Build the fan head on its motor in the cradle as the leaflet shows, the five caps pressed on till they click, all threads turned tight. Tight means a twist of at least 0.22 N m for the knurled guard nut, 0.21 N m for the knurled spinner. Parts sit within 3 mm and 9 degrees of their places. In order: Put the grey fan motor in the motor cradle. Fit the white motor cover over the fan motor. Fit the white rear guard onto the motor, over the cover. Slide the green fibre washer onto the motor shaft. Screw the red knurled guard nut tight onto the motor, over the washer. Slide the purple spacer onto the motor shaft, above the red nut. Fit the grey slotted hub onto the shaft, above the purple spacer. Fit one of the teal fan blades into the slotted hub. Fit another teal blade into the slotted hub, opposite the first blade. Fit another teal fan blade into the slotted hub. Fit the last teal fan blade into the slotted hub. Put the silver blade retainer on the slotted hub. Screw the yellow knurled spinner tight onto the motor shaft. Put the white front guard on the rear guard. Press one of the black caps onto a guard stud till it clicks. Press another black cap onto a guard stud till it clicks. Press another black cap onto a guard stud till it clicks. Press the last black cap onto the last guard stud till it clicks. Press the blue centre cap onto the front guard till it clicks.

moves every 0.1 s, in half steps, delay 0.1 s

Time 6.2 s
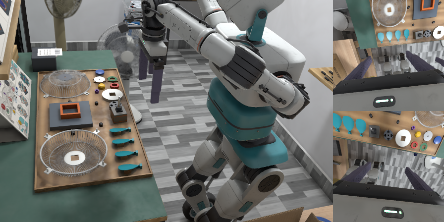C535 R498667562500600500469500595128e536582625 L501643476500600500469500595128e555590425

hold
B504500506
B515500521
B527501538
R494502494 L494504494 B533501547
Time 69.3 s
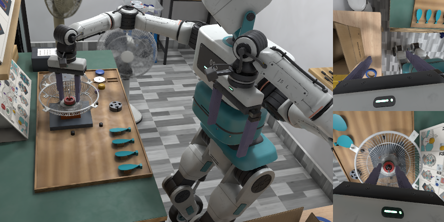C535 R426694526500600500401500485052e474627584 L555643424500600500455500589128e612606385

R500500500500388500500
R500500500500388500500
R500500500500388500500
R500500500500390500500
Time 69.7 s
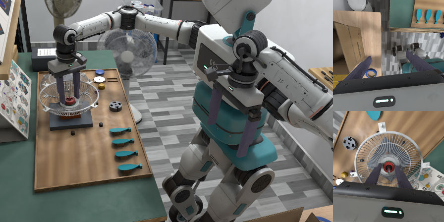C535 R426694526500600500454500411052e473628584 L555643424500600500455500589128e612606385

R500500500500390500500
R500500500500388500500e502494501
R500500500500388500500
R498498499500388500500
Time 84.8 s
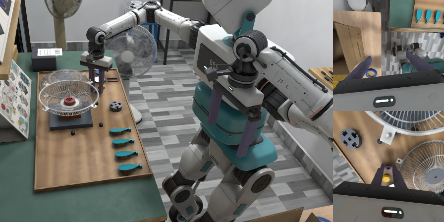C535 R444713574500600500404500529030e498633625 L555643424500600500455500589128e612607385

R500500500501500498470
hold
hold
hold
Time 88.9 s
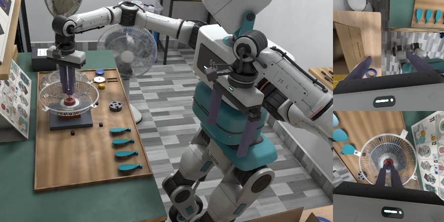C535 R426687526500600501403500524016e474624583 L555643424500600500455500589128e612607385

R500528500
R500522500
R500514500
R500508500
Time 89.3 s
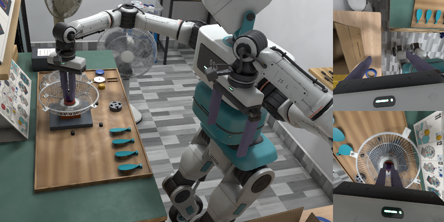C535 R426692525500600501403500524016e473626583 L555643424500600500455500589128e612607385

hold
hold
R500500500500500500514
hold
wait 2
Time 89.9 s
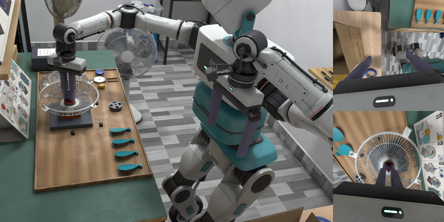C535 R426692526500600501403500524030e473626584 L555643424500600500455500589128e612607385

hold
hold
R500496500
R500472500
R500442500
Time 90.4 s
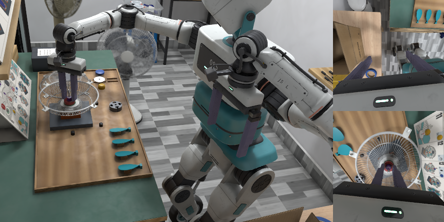C535 R426690526500600501403500524030e474625584 L555643424500600500455500589128e612607385

R500416500
R503406502500500500534
R521424508501496498500
R541452521501492498500
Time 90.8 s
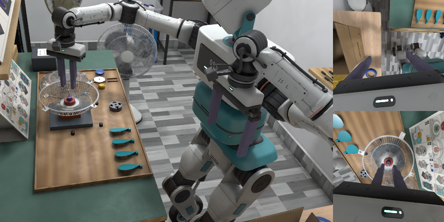C535 R427674526500600500403500523030e475618583 L555643424500600500455500589128e612607385

R564490534500488500500
R582516543498484499500
R590530545498482499500e533514585
R593532545501480498500
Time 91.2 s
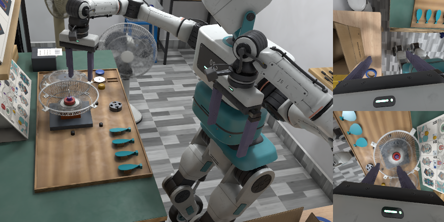C535 R444673535499600500401499512064e480620600 L555643424500600500455500589128e612607385

R593534545501480498500
R589540542499480497500
R578554538499482497500
R563570531499484497500
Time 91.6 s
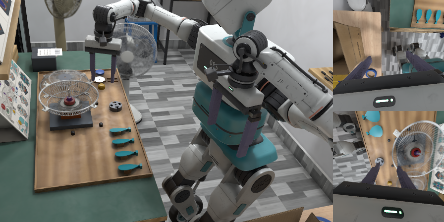C535 R461680543499600500400499499064e489625614 L555643424500600500455500589128e612607385

R541586521502486497500
R523592512501490498500
R511576505
R503552499498498499500
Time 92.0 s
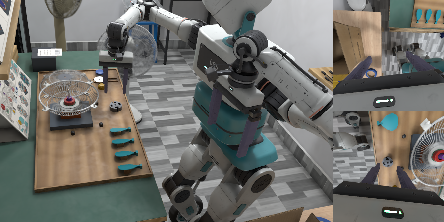C535 R468699547499600500401499490064e492630619 L555643424500600500455500589128e612607385

R500530500
R500512500
hold
R500500500
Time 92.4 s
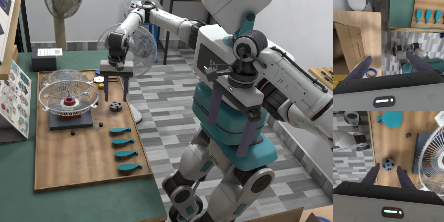C535 R469704547500600500401500489064e492631619 L555643424500600500455500589128e612607385

hold
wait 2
R500522500
R499544502
R499544502e493506493
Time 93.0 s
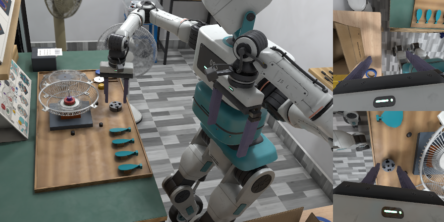C535 R469709547500600500401500489064e492633618 L555643424500600500455500589128e612607385

R500530500e496500495
R500516500
R500510500500500500500
hold
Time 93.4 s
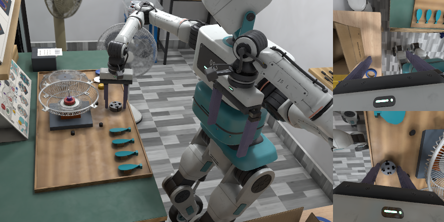C535 R468713547500600500401500489064e491633618 L555643424500600500455500589128e612607385

hold
R501498498500500500460
R500498500500500500460
R500500500500500500460
hold
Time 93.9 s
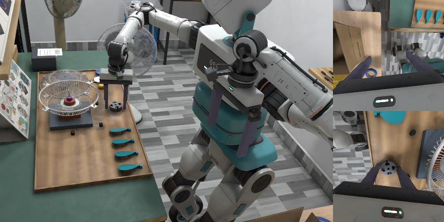C535 R468713547500600500401500489064e491633618 L555643424500600500455500589128e612607385

R500500500500500500460
R500500500500500500490
R500500500500500500490
R500500500500500500490
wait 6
R500474500
R500446500
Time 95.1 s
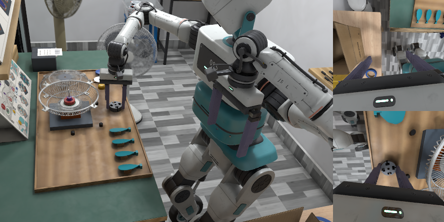C535 R468711547500600500401500490053e491632618 L555643424500600500455500589128e612607385

R500420500
R497408498
R485406493501504498500
R474410486501506498500
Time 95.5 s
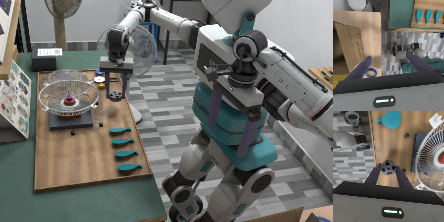C535 R468695547500600500401500490053e491628618 L555643424500600500455500589128e612607385

R456424477500506500500e473468461
R437438469502508501500
R424452463502510501500
R418462457500510500500
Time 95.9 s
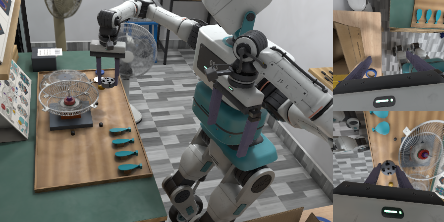C535 R457679541501600500400501496053e484622608 L555643424500600500455500589128e612607385

R415466458499508502500
R415468458501508503500
R415468458501508503500
R419474460500508504500
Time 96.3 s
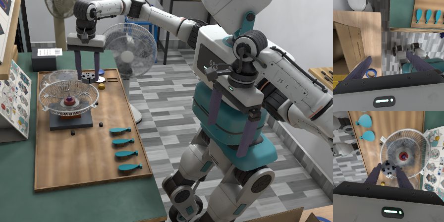C535 R439672532502600501400502502053e477618591 L555643424500600500455500589128e612607385

R432500469500506504500
R452528479501504503500
R473542490
R490540496499502502500
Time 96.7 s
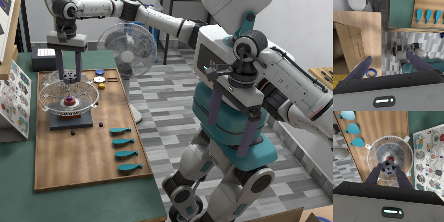C535 R426673526501600501400501506053e474619581 L555643424500600500455500589128e612607385

R500526500
R501512503
R499504502
hold
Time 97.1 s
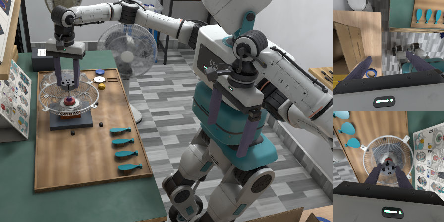C535 R426678526500600500400500507053e474621583 L555643424500600500455500589128e612607385

hold
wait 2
R501508498
R501514498
R500522500
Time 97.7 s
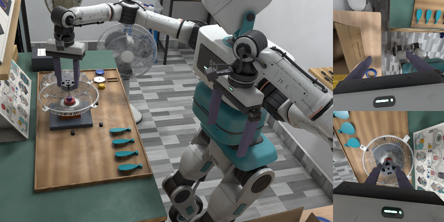C535 R426679525500600500400500507053e474621583 L555643424500600500455500589128e612607385

R500526500
R500528500
R500528500
R500526500
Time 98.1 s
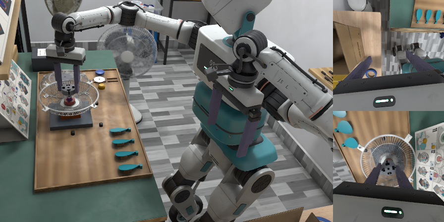C535 R426685525500600500400500507053e474624583 L555643424500600500455500589128e612607385

R500522500
R500514500
R500508500
hold
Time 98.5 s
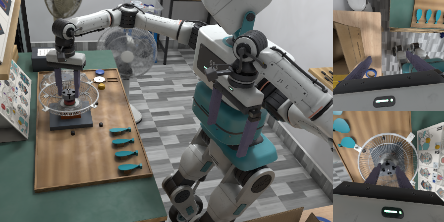C535 R426689525500600500400500507053e474625583 L555643424500600500455500589128e612607385

hold
R500500500500500500511
hold
hold
hold
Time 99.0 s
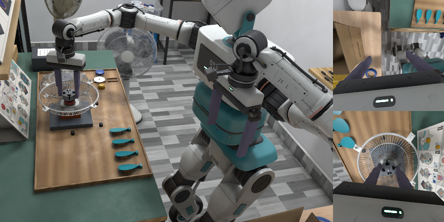C535 R426689525500600500400500507064e474625583 L555643424500600500455500589128e612607385

hold
hold
R500496500
R500472500e503478499
R500444500500496500500e502468494
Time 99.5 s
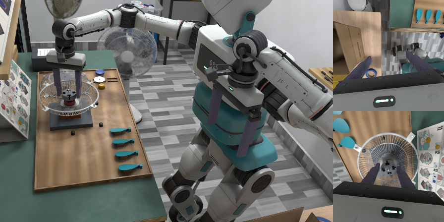C535 R426687526500600500400500507064e474624583 L555643424500600500455500589128e612607385

R506424499500480500500
R512422496500462500460
R529446492500440500500
R547478490500424500500
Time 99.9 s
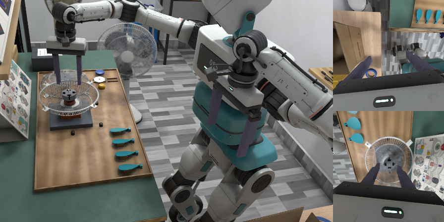C535 R429672525500600500402500479058e475618583 L555643424500600500455500589128e612607385

R551502490500414500500
R550512489500412500500
R548516488501410498500
R545514488501410498500
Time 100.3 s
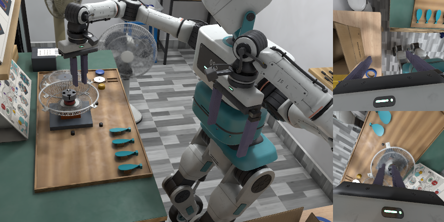C535 R440673522500600500436500423024e475619587 L555643424500600500455500589128e612607385

R542514489500412500500
R540514490500412500500
R540512490501410498500
R540512490499410497500e501504506
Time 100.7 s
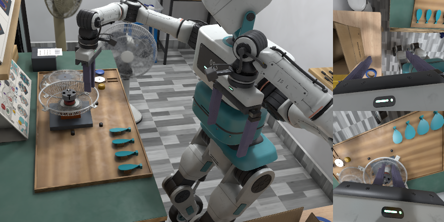C535 R449676520499600501498501400024e475622589 L555643424500600500455500589128e612607385

R539512491498410499500e502504508
R538512493500410500500e501504506
R537512490500410500500
R537512490501410498500
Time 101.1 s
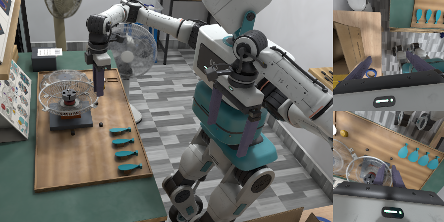C535 R458679518499600500568500427024e476623590 L555643424500600500455500589128e612607385

R537512490501412498500
R537512490498412499500
R537512490498410499500
R539512491501410498500
